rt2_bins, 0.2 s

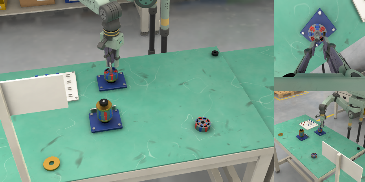R 536 -213 92, 0 0 -100, -72 -70 0, 23. Base. Camera 1831 -388 1088, -73 16 -67, 21 98 0

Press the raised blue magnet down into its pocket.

0 125 123 122 128 128 128 206 128 128 128
